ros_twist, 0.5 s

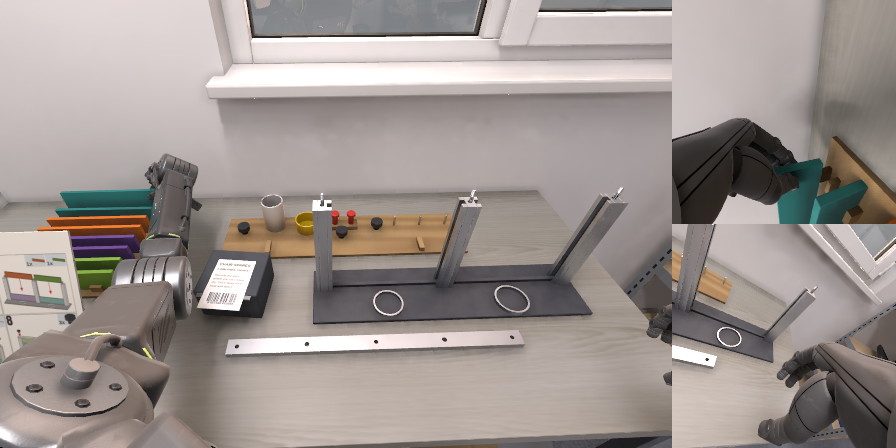R 488 -186 195, 1 2 -100, 100 9 1, 46, tips 12 10 105, 20 69 106, 5 69 106, -8 34 56, -18 33 50. L 442 791 74, -43 65 -63, -83 -56 0, 2, tips 12 -31 104, 21 -46 106, 5 -47 105, -9 -36 47, -18 -35 43. Base. Head 32 41. Camera 125 46 563, 63 40 -66, 53 -85 0

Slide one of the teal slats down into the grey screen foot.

right_twist: {linear: {x: 0.000, y: -0.002, z: 0.027}, angular: {x: 0.00, y: 0.00, z: 0.00}}
right_gripper: {position: 0.047}
right_thumb: {thumb_x: 0.000, thumb_y: 0.000, thumb_z: 0.000}
right_index: {index_x: 0.000, index_y: 0.000, index_z: 0.000}
right_middle: {middle_x: 0.000, middle_y: 0.000, middle_z: 0.000}
right_ring: {ring_x: 0.000, ring_y: 0.000, ring_z: 0.000}
right_little: {little_x: 0.000, little_y: 0.000, little_z: 0.000}
left_twist: {linear: {x: 0.001, y: 0.001, z: 0.027}, angular: {x: 0.00, y: 0.00, z: 0.00}}
left_gripper: {position: 0.000}
left_thumb: {thumb_x: 0.000, thumb_y: 0.000, thumb_z: 0.000}
left_index: {index_x: 0.000, index_y: 0.000, index_z: 0.000}
left_middle: {middle_x: 0.000, middle_y: 0.000, middle_z: 0.000}
left_ring: {ring_x: 0.000, ring_y: 0.000, ring_z: 0.000}
left_little: {little_x: 0.000, little_y: 0.000, little_z: 0.000}
cmd_vel: {linear: {x: 0.000, y: 0.000}, angular: {z: 0.000}}
head: {pan: 0.00, tilt: 0.00}
